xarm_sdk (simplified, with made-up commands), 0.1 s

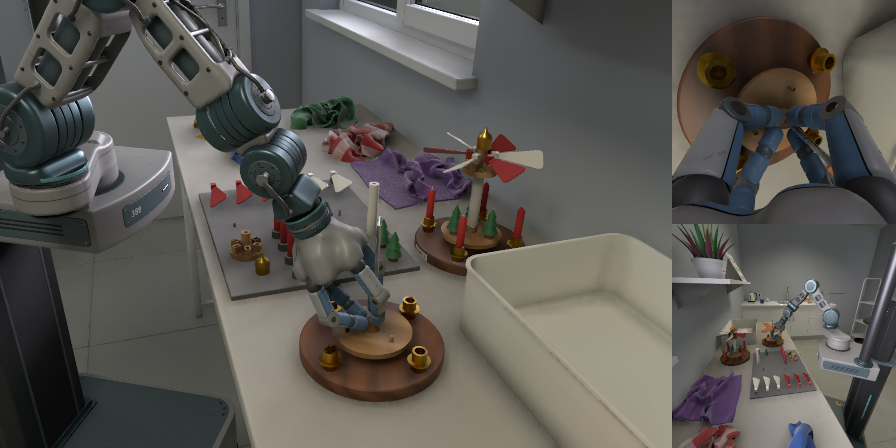R 605 -165 68, 48 9 -87, 74 -58 35, 15, tips 0 -16 156, 16 0 155, 0 18 157, -15 0 155. Base. Camera 683 -854 563, -16 88 -45, 98 19 3
arm.set_servo_cartesian([605.5, -165.2, 68.2, 158.3, -20.1, 59.7])
arm.set_gripper_position(79)
arm.move_thumb(0.0, -15.6, 155.9)
arm.move_index(16.5, 0.0, 155.2)
arm.move_middle(0.0, 18.3, 156.5)
arm.move_ring(-14.7, 0.0, 154.7)
base.move(0.0, 0.0, 0.0)

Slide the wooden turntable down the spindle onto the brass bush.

arm.set_servo_cartesian([605.8, -165.6, 68.6, 158.4, -20.1, 59.7])
arm.set_gripper_position(187)
arm.move_thumb(0.0, -26.4, 156.9)
arm.move_index(27.5, 0.0, 157.2)
arm.move_middle(0.0, 28.1, 156.7)
arm.move_ring(-25.4, 0.0, 155.8)
